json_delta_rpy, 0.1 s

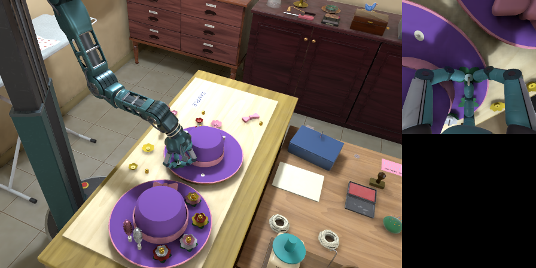R 430 -289 40, 0 0 -100, -93 36 0, 19, tips 0 -18 137, 16 9 137, -16 9 137. Base. Camera 351 -1162 1001, 13 72 -68, 99 -13 5

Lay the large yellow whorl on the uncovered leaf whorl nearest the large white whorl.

{"arm": {"position": {"x": -1.4, "y": 1.5, "z": 11.3}, "rotation": {"roll": 0.0, "pitch": 0.0, "yaw": 0.5}}}
